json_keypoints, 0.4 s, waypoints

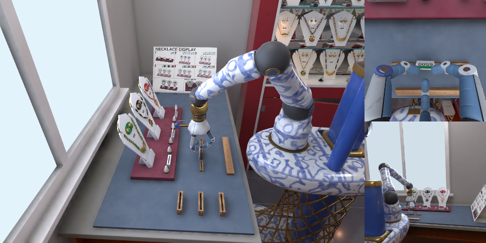R 436 -2 926, -3 1 -100, -50 -86 1, 26, tips 0 -21 133, 19 11 133, -18 11 132. Base. Camera 458 824 1602, 5 -83 -55, -100 -6 -1
{"arm": {"points": [439.7, -2.5, 1046.1, 448.0, 18.2, 925.9, 424.6, -21.9, 926.4], "thumb": [0.0, -21.0, 132.5], "index": [19.0, 10.5, 132.7], "middle": [-18.1, 10.7, 132.4]}, "base": [0.0, 0.0, 0.000]}

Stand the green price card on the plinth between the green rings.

{"arm": {"points": [437.5, -2.3, 1047.6, 449.3, 18.4, 927.8, 426.1, -21.3, 927.4], "thumb": [0.0, -20.9, 133.0], "index": [18.3, 10.5, 132.6], "middle": [-17.9, 10.6, 132.2]}, "base": [0.0, 0.1, 0.000]}
